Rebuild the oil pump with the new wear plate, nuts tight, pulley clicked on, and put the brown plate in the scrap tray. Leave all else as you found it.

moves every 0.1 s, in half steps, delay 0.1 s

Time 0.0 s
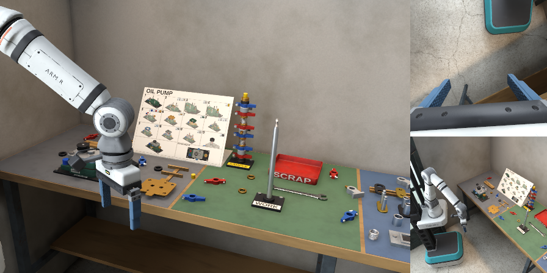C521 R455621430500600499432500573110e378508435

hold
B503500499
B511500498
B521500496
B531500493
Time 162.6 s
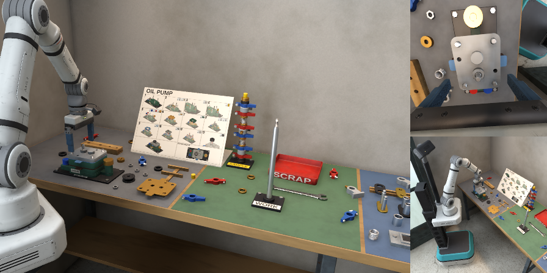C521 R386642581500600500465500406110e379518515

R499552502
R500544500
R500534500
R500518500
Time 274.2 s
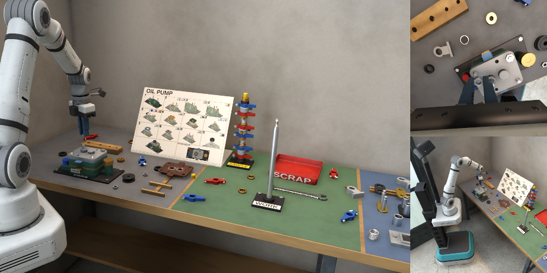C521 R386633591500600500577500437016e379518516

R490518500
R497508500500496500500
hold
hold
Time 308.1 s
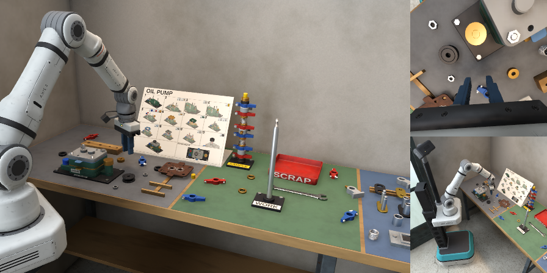C521 R432649584499600500426499568028e401527522

R573534456501428498500
R557530464500442497500
R538532478500462497500
R521536488500478500500
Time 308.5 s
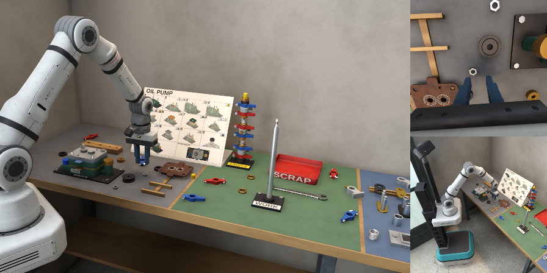C521 R445656575500600500404500527028e410529520

R508524496500490500500
hold
hold
hold
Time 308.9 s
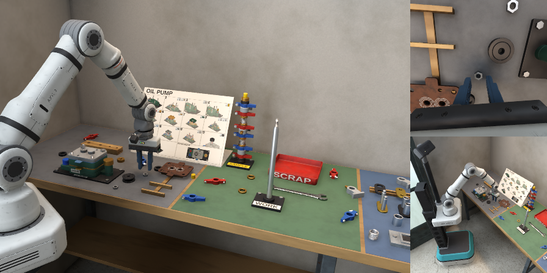C521 R447660574500600500402500520028e413532522

R502516501
R503530500
R501536498
R500530500
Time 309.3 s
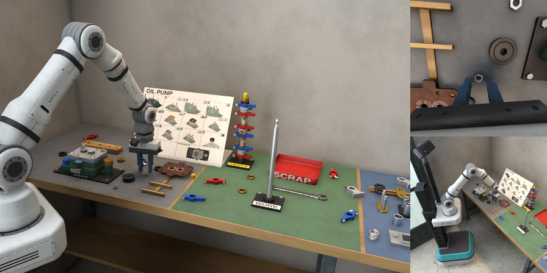C521 R447664574500600500402500520028e414534523

R500518500
R500506500
hold
hold
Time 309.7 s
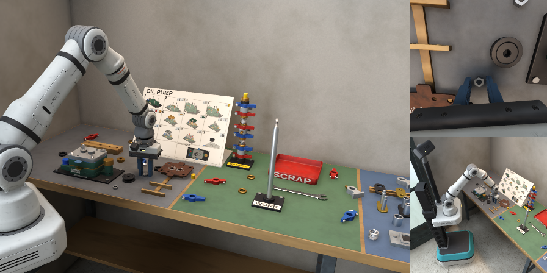C521 R447668574500600500402500520028e415536525

hold
R500500500500500500472
hold
hold
hold
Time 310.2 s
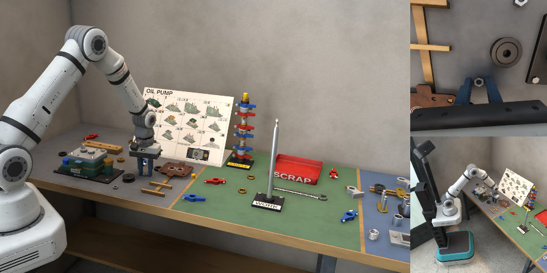C521 R447668574500600500402500520022e415536525

hold
hold
R500496500
R500480500
R500458500
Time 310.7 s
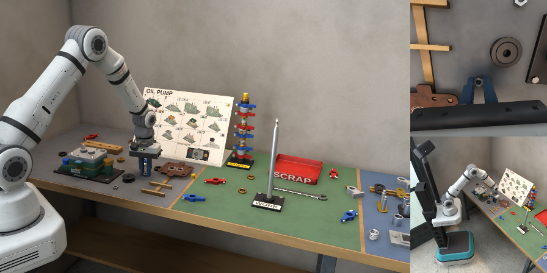C521 R447667574500600500402500520016e415536525

R498438499
R496430499500496500500
R483434500500480500500
R468444500500460500500
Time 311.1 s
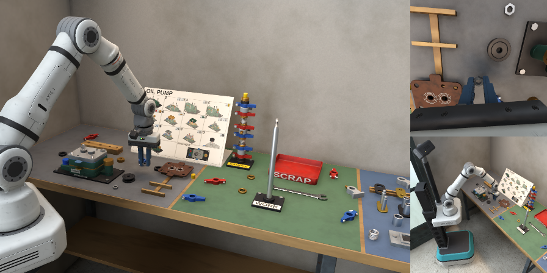C521 R447655574500600500402500518016e412530520

R448460501500438500500
R434474500500418500500
R424480501500406500500
R420480500500400500500
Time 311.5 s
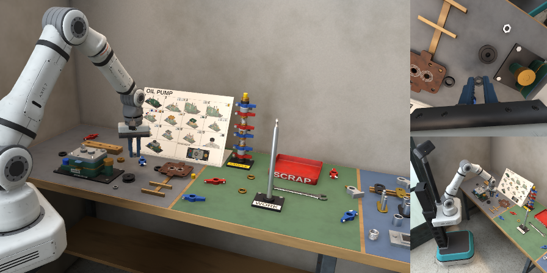C521 R436647575500600500405500470016e404524516

R417480500500396500500
R417480500500396500500
R418478502500396500500
R418478499500396500500
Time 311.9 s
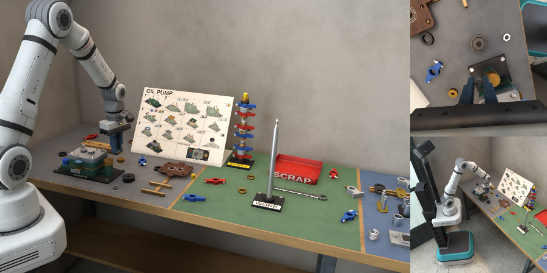C521 R419643575500600500449500414016e395519513

R418478502500396500500
R417480500500396500500
R418480502502396501500
R418480499500398503500
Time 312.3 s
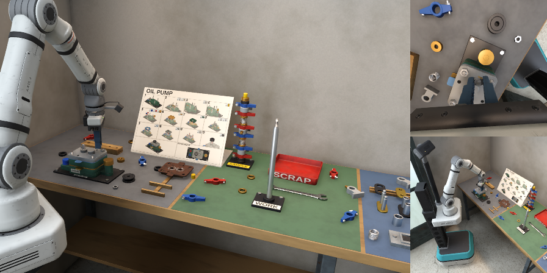C521 R402638575501600500522500402016e386515510

R420478500499398502500
R421480501500400500500
R431482501500412500500
R444488500500428500500
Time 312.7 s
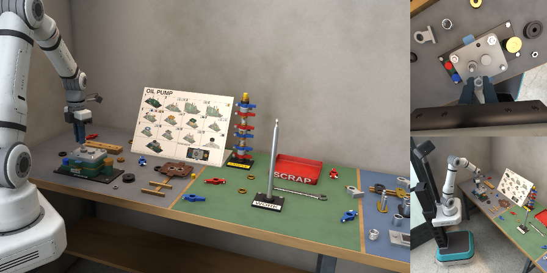C521 R385634576500600500581500441016e379513506

R461504500500450500500
R476520500500470503500
R490518500500486503500
hold
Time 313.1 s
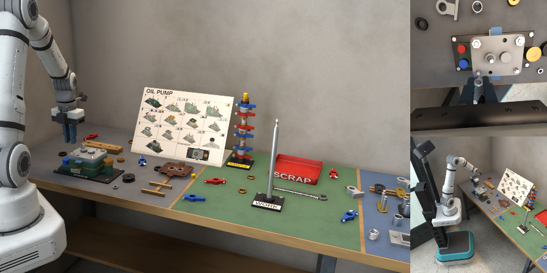C521 R378636575500600500595500469016e376513506

hold
hold
R501516498
R501532498
